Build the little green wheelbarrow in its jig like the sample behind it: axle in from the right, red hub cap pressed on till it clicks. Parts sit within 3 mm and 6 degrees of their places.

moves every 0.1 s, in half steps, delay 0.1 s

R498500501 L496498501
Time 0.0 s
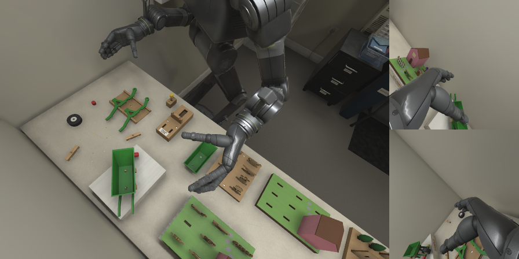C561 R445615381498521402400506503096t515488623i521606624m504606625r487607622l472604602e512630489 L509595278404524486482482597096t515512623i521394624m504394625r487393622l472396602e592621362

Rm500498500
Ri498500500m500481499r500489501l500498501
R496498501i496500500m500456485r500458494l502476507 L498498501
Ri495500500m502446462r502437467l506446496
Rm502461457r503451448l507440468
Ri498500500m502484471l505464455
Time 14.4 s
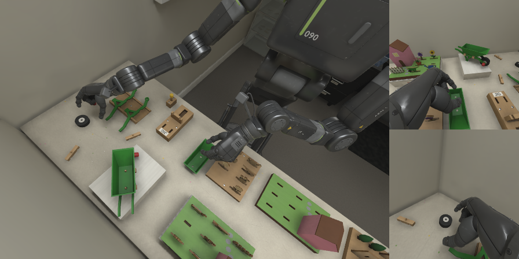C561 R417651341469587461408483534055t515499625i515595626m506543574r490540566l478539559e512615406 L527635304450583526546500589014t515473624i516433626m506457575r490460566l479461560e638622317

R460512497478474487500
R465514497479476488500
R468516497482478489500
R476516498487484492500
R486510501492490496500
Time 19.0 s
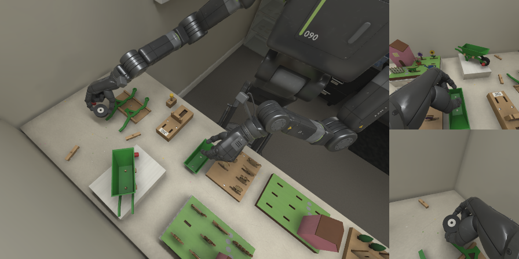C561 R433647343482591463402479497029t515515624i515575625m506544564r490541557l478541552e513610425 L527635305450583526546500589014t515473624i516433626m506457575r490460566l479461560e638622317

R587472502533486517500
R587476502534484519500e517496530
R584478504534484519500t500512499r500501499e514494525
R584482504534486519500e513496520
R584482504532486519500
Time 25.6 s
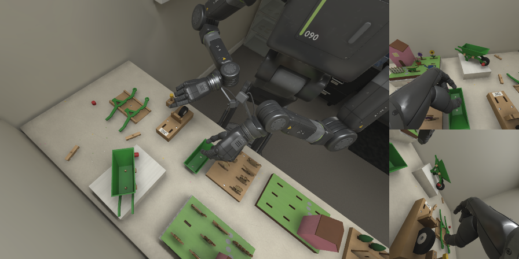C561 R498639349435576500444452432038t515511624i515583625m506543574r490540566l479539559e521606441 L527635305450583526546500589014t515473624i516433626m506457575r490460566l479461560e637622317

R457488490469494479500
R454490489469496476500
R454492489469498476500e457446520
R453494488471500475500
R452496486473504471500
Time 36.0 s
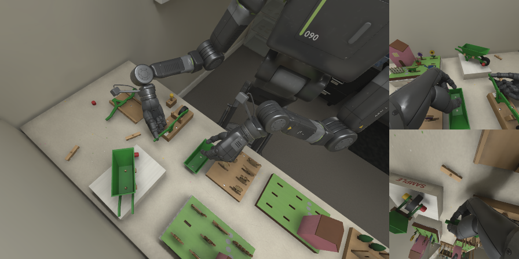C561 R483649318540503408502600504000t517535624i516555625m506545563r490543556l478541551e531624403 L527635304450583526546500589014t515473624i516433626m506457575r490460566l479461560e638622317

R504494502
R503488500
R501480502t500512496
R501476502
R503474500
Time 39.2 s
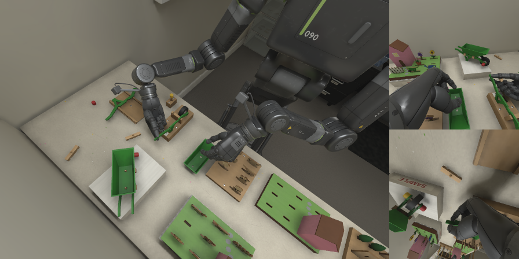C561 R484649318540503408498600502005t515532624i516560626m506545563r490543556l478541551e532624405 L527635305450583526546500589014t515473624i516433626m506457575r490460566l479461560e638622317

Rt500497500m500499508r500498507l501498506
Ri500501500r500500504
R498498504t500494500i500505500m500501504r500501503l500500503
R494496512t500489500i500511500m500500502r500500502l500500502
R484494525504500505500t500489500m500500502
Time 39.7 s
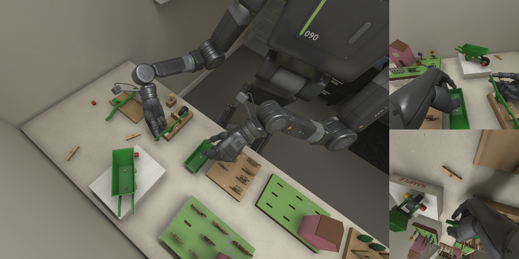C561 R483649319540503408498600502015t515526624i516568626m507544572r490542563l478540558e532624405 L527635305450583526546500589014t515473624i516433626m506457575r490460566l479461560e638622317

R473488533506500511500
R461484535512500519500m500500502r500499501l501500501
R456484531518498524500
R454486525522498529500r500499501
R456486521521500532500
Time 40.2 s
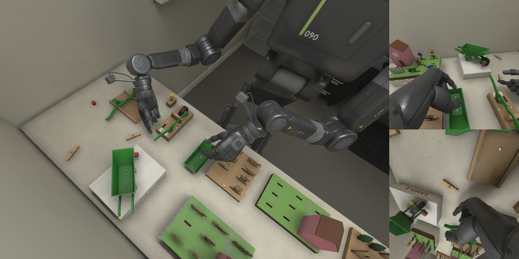C561 R474646327539517410485598512028t515517624i515576626m507543574r490540565l479539559e525621410 L527635305450583526546500589014t515473624i516433626m506457575r490460566l479461560e638622317

R457488520523500533500
R460490517523500533500
R462492516523498533500
R464494515523498533500
R462496513524500532500
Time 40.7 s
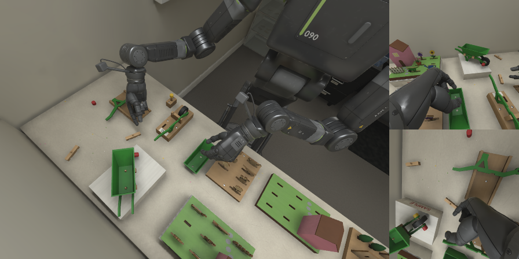C561 R463645332531544416458586529028t515517624i515576626m507543574r490540566l479539560e519617414 L527635305450583526546500589014t515473624i516433626m506457575r490460566l479461560e638622317

R462496513524500532500
R464496512523500533500
R467498513521498532500
R467500513523500533500
R465500514523500533500
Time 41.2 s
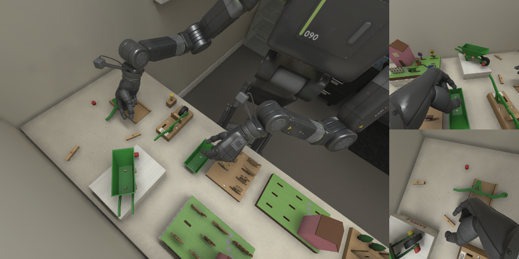C561 R452646336514568428435561545028t515517624i515576626m507543574r490540566l479539560e515614416 L527635305450583526546500589014t515473624i516433626m506457575r490460566l479461560e638622317

R467502513523500533500
R465504514524498532500e485488506
R465506514524500532500e485490506
R462506513523500533500
R462512513521500532500
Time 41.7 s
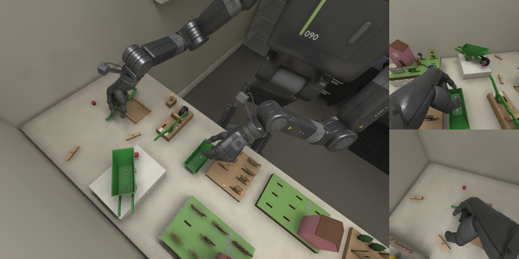C561 R443648340495581442422533553028t515517624i515576626m507543574r490540566l479539560e512612417 L527635305450583526546500589014t515473624i516433626m506457575r490460566l479461560e638622317

R462514513521498532500
R467522513520498530500
R471524512518500527500
R480522507513500518500
R489516506508500511500
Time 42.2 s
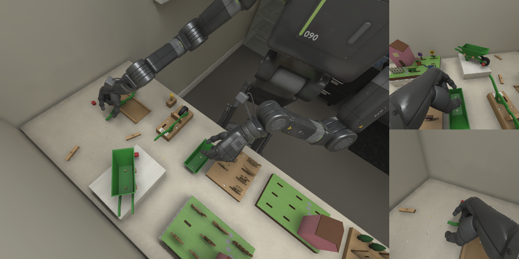C561 R433653344475586456417504555028t515517624i515576626m507543574r490540566l479539560e512613416 L527635305450583526546500589014t515473624i516433626m506457575r490460566l479461560e638622317

R497510502
hold
hold
hold
R502506499t500505500i500495500
R500518500i500494500
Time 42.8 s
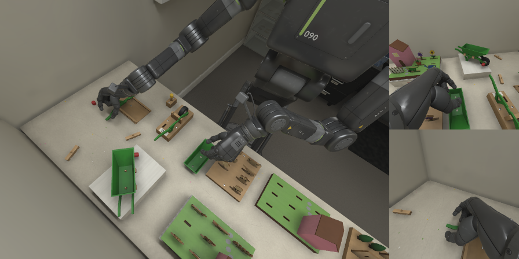C561 R432655344472586458417500555028t515517624i515576626m507543574r490540566l479539560e513613415 L527635305450583526546500589014t515473624i516433626m506457575r490460566l479461560e638622317

R500526500t500505500i500494500
R500526500t500504500i500494500
R502524499t500504500i500494500
R502520499t500504500i500494500e499500496
R502514499t500504500i500494500
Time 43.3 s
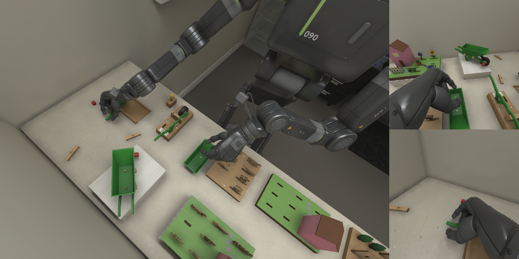C561 R432662344472586458417500555016t515524624i516566626m507543574r490540566l479539560e514614414 L527635305450583526546500589014t515473624i516433626m506457575r490460566l479461560e638622317

R500506500t499504500i500494500
Rt499504500i500494500
Rt500505500i501493500
Rt500505500i501493500
Rt500505500i501493499
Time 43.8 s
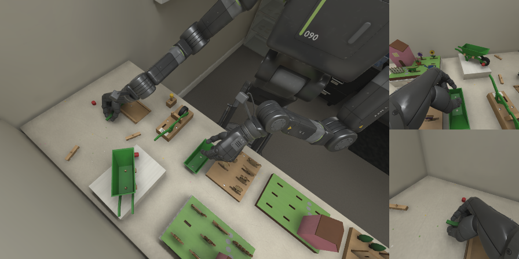C561 R432664344472586458417500555005t515531624i516557626m507543574r490540566l479539560e514614414 L527635305450583526546500589014t515473624i516433626m506457575r490460566l479461560e638622317

Rt500505500
Rt501503499i501495498
Rt501508497i501491497m500500498r500500498l500500499
R502494499t501512496i502487496m500500497r500500497l500500497
R502486499m500500497r500500497
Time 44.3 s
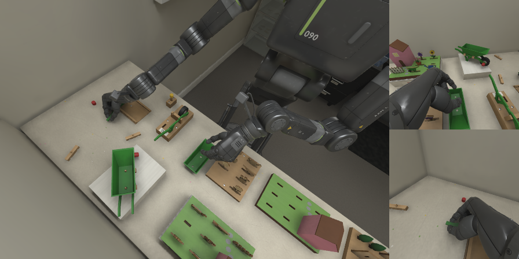C561 R432664344472586458417500555001t515533624i516553626m507543573r490540565l479539559e514614414 L527635305450583526546500589014t515473624i516433626m506457575r490460566l479461560e638622317

R506470498498502497500t501512496i502487495m500500497r500500497l501501497
R510456497493502490500m500500497r500500497
R515446494487500482500m500500497r500500497l501501498
R520444490482500473500t502512497m500500497r500501497l500500498
R526448488480502470500e484486509
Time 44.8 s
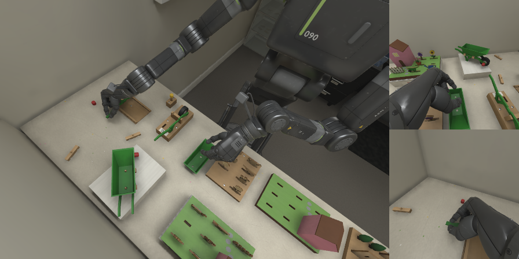C561 R434655343479586453418511556000t515533624i516552626m507544568r490540560l479540555e512613416 L527635305450583526546500589014t515473624i516433626m506457575r490460566l479461560e638622317

R529454485479502468500m500500497r500501497l500500498
R532460486477502467500
R534464485477502467500i502488496m500500497r500501498l500501498
R534468485477502467500
R535472483477502467500
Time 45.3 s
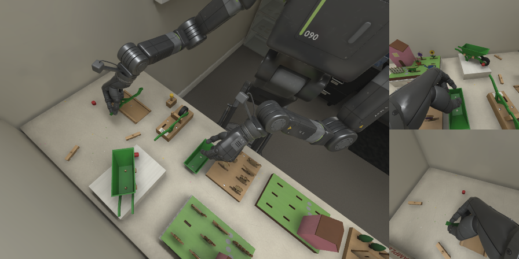C561 R443644340501578437426543552000t515533624i516553626m507544564r490541557l478541552e511611416 L527635305450583526546500589014t515473624i516433626m506457575r490460566l479461560e638622317

R535474483477502467500m500501499r499502499l500501499
R535476483479502468500
R535480483477502467500
R538484484476502468500t501511497i502492497m500501500
R538486484476502468500e510508493
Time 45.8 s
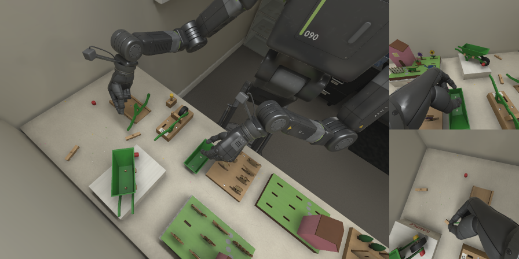C561 R452638335520561423444572542000t515537624i517547624m507545563r489543555l478542551e513614413 L527635305450583526546500589014t515473624i516433626m506457575r490460566l479461560e638622317

R532488486482500473500t501511497
R518494491t501511497
R505496496498500497500
R502498499
Rt501506499i499497499m500500499r500501499
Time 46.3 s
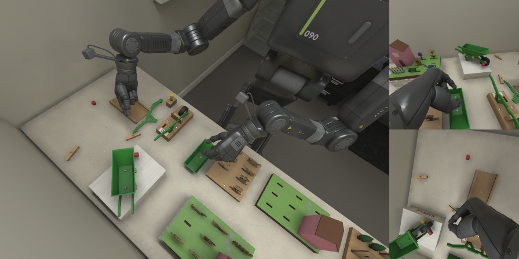C561 R457636333528549417456583534000t515538624i519547625m507545563r489543555l478542551e514614412 L527635305450583526546500589014t515473624i516433626m506457575r490460566l479461560e638622317

Rt500503499i499499499m500499501r500499501l501499501
R502500503i499499500m500499503r500499503l501499502
R507502510501498502500i500499500m500499504r500498504l501499503
R513506518506496505500m500499504r500499503l501499503
R518510527513492510500i500498499
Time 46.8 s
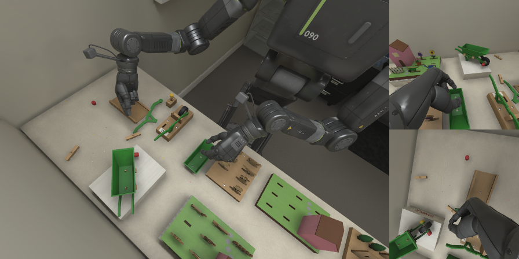C561 R458637334528551418454582535000t515538624i518549625m507544567r490541559l479541554e515615414 L527635305450583526546500589014t515473624i516433626m506457575r490460566l479461560e638622317

R520512530521488514500m500500501r500500501
R520510530526484518500
R519510526527482519500
R519510526528480521500
R518510524528480521500
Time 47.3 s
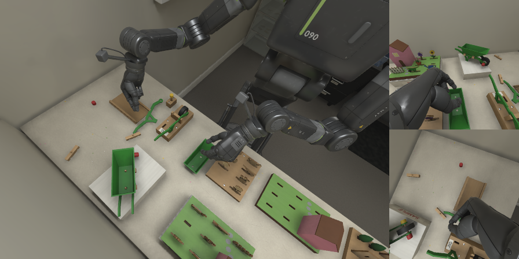C561 R463641343528571435437565543000t515537624i518547624m507544568r490542560l479540555e514612421 L527635305450583526546500589014t515473624i516433626m506457575r490460566l479461560e638622317

R517508522528482521500t500504499
R517508520528482521500i500501500
R517510520530482520500
R518510521530482520500t500504499
R518510521528482521500
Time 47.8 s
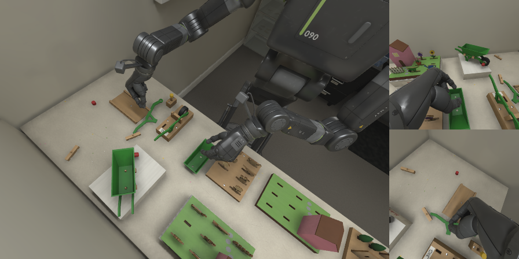C561 R466645349522589459421541545000t514536624i518547624m507544568r490542560l479540555e511608426 L527635305450583526546500589014t515473624i516433626m506457575r490460566l479461560e638622317

R518510521528482521500
R520512520528482521500
R521514522528482521500t500503499e486482515
R523516523528480521500
R520516523527482519500
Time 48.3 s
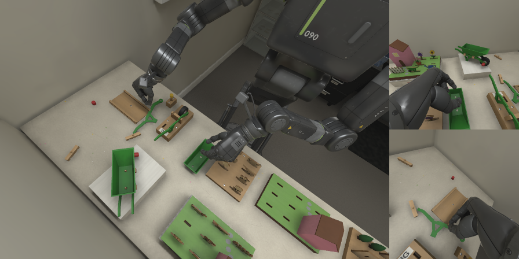C561 R471649356509599485408514538000t514536624i518547624m507544568r490542560l479540555e509604430 L527635305450583526546500589014t515473624i516433626m506457575r490460566l479461560e638622317

R518518521525486516500
R515518516520488513500
R510516510512492509500
R506508505505496504500
R504502502
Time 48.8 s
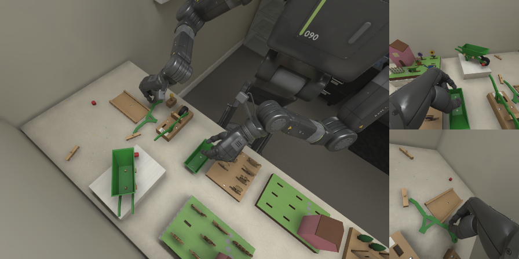C561 R473653360500600500405500530000t514536624i518547624m507544568r490542560l479540555e508603431 L527635305450583526546500589014t515473624i516433626m506457575r490460566l479461560e638622317

hold
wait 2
Rt501500499i500507501m500500501
Rt500488502i498521504m500500502r500500501
Rt500471503i498543503m500500504r500500502l500500501
Rt500456499i498551498m500500505l500500502
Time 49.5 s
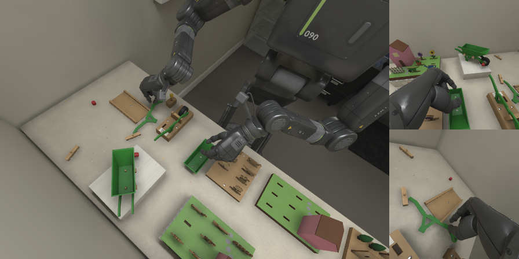C561 R473653361500600500405500530017t514523626i516567629m507544570r490541561l479540555e508603431 L527635305450583526546500589014t515473624i516433626m506457575r490460566l479461560e638622317

Rt501465497i500536496m500500504r500500502
Rt501479496i500520496r500500502l500500502
Ri500512497r500500502
Rr500500502l500500502
Rt500501500i500499500r500499503l501499502
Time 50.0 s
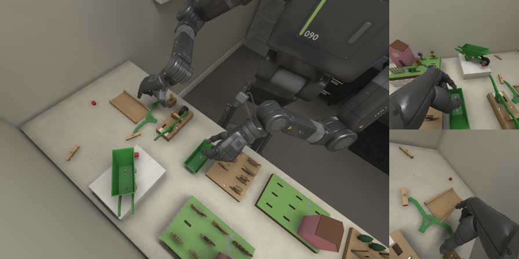C561 R473653361500600500405500530072t515487623i516606624m507544574r490541565l478540558e508603431 L527635305450583526546500589014t515473624i516433626m506457575r490460566l479461560e638622317

R502500499t500507502i499491502r500499502
R502504499t500512501i499485501
R502506499t500514500i499486495
R502506499t500511496i500489491
R502506499t500510491i501490484
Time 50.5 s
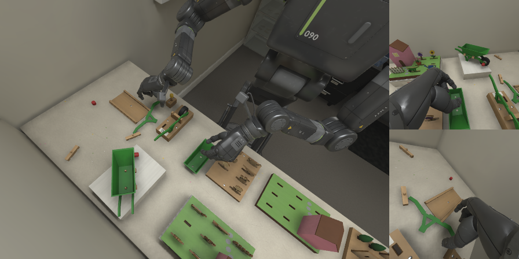C561 R473654361500600500405500530044t515505622i515584618m507544574r490541566l479539559e509603431 L527635305450583526546500589014t515473624i516433626m506457575r490460566l479461560e638622317

R502506499t500512484i501489488
R502506499t500510486i501490492
R500506497t501511491i501490498
R500506497t501510497i501494499
R502504499t501510499i500495500
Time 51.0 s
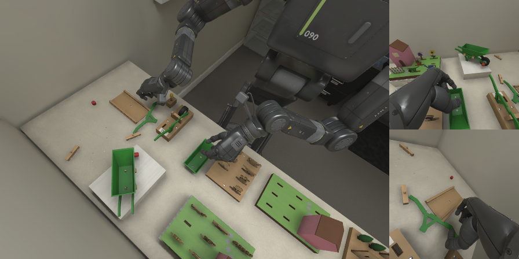C561 R473656360500600500405500530021t517521607i517569608m507544574r490541566l479539559e509604431 L527635305450583526546500589014t515473624i516433626m506457575r490460566l479461560e638622317

R502504499t500499500i500499500
R502506499t500495500
Rt500499500i500498500
Rt500503500
R500498500t500505500
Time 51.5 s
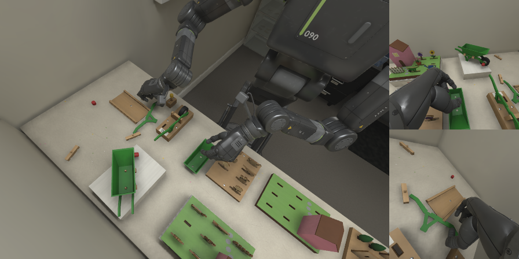C561 R473658360500600500405500530017t517523607i517567608m507544574r490541566l479539559e510605431 L527635305450583526546500589014t515473624i516433626m506457575r490460566l479461560e638622317

Rt501505500
Rt500501499i500498499r500500499
R502500499t500501500i500499500r500499500
R502506499i500498500
R503514500t500499500i500501500
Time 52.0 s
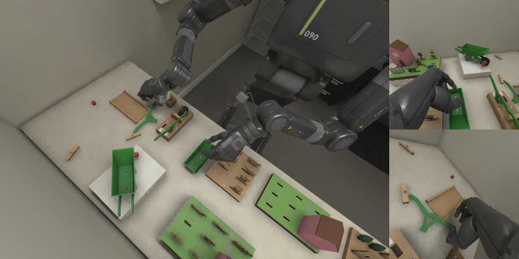C561 R473658361500600500405500530013t517527606i518565608m507544574r490540566l479539559e510605431 L527635305450583526546500589014t515473624i516433626m506457575r490460566l479461560e638622317

R501524502t501501500i500501500
R502530503r500501500
R503530500t500501500
R503526500e503502498
R502520499
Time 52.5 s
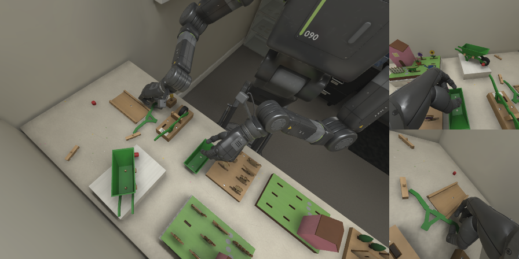C561 R473666361500600500405500530012t517528606i518566607m507544574r490540566l479539559e512606431 L527635305450583526546500589014t515473624i516433626m506457575r490460566l479461560e638622317

R500512500
R502510499
hold
R502502499
hold
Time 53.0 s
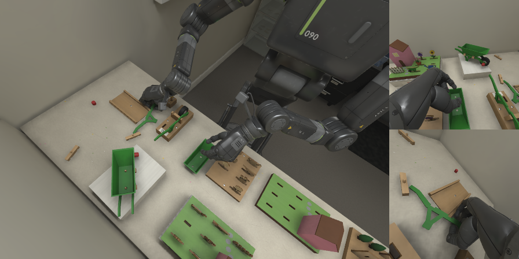C561 R473668361500600500405500530012t517528606i518566607m507544574r490540566l479539559e512606431 L527635305450583526546500589014t515473624i516433626m506457575r490460566l479461560e638621317

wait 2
Rt500504500i500496500
Rt500505500
Ri500495500
Ri500495500
Rt500502500i500495500
Rt500502500i500495500
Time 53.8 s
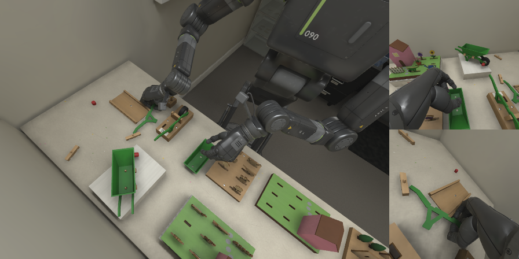C561 R473668361500600500405500530004t517533606i518559608m507544574r490540566l479539559e512606430 L527635305450583526546500589014t515473624i516433626m506457575r490460566l479461560e638621317

Rt500499500i500499500
Rt500501498i500498498m500500499r500500499l500500499
Rt501502498i501497498m500500497r500500497l500500497
hold
Rt501503499i501496499m500500497r500500497l501500497
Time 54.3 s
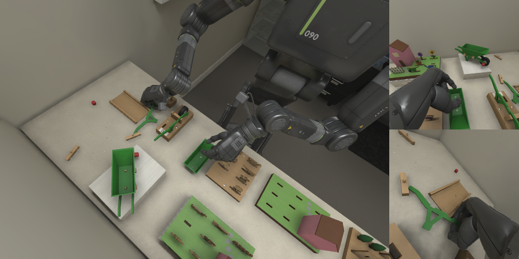C561 R473668361500600500405500530002t518534605i519557607m507544572r490540564l479539557e512606430 L527635305450583526546500589014t515473624i516433626m506457575r490460566l479461560e638621317

Rt500503499m500500497r500500497
Rm500500497r500500497l501501498
Ri500496498m500500497r500500497l500501498
R502492499
R502484499m500500497r500501498l500501498
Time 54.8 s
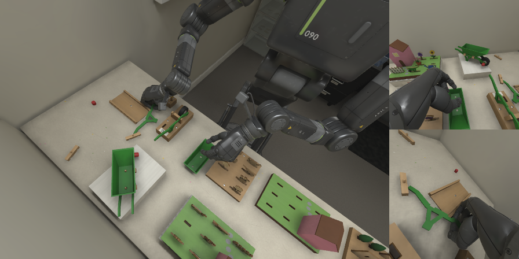C561 R473668361500600500405500530001t518534606i518557608m507544567r490540560l479540554e512606431 L527635305450583526546500589014t515473624i516433626m506457575r490460566l479461560e638621317

R502478499
R502478499
R502478499m500501499r499501499
R502478499
R500480500
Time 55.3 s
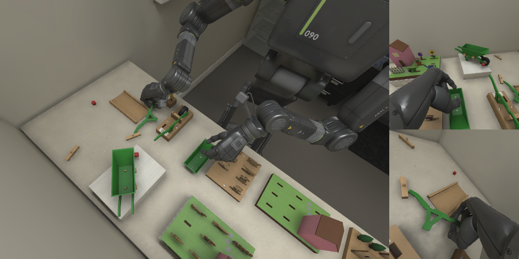C561 R473663361500600500405500530002t518534606i518557608m507544564r490542558l479541552e511605431 L527635305450583526546500589014t515473624i516433626m506457575r490460566l479461560e638621317

R502480499
R502484499
hold
hold
hold
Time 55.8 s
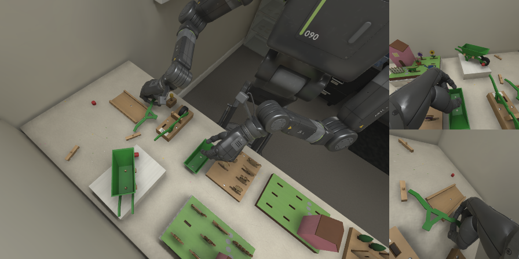C561 R473660361500600500405500530002t518534606i518557608m507545564r490542558l479541552e511605432 L527635305450583526546500589014t515473624i516433626m506457575r490460566l479461560e638621317

hold
R499492498
R494488499500502500500
R483484500496508501500
R474486502491514502500
R466494505487522502500e500500500
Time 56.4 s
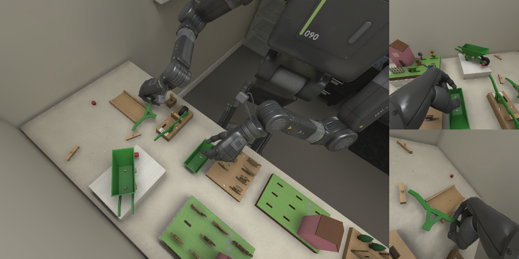C561 R471658361499600498406500534002t518534606i518557608m507545564r490542558l479541552e510604432 L527635305450583526546500589014t515473624i516433626m506457575r490460566l479461560e638621317

R462504506485526504500
R459514506484530502500
R461518505484528502500
R468524504485526504500
R477526503486522505500
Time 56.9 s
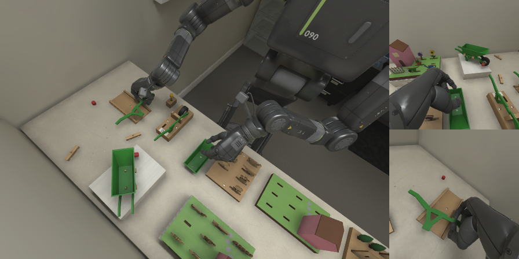C561 R461660363496599485416505554002t518534606i518557608m507545564r490542558l479541552e513607430 L527635305450583526546500589014t515473624i516433626m506457575r490460566l479461560e638621317

R488522501490516503500
R496516501494510502500
R498514501
R500512500
R502510499
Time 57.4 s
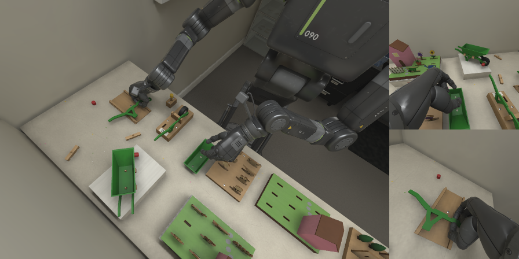C561 R458666363492598480422507562002t518534606i518557608m507545564r490542558l479541552e515610428 L527635305450583526546500589014t515473624i516433626m506457575r490460566l479461560e638621317

R502508499
R502506499t500502499i501495497
R502504499
hold
hold
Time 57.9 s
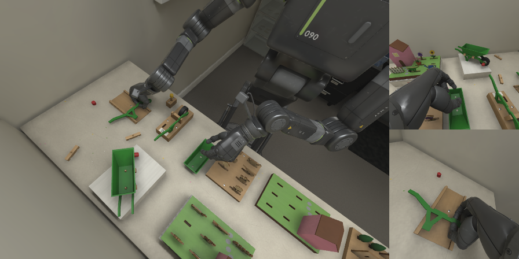C561 R458668363492598480422507562002t518534606i518557608m507545564r490542558l479541552e516610428 L527635305450583526546500589014t515473624i516433626m506457575r490460566l479461560e638621317

hold
Rt500501500i501498499
R502496499t500501500i500499500
Rt500499500i500501500
Rt500498500i499502500
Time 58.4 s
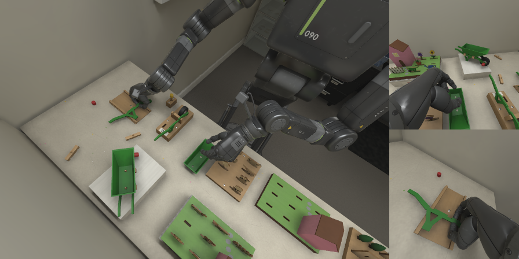C561 R458668363492598480422507562003t518534606i518558608m507545564r490542558l479541552e516610428 L527635305450583526546500589014t515473624i516433626m506457575r490460566l479461560e638621317

Rt500497500i500502499
Rt500497500i500503499
Rt500492501i499509500m500499504r500500502l500499502
Rt499493500i498509500m500499507l500499504
Rt499496500i499507500m500499507r500499506l500499503
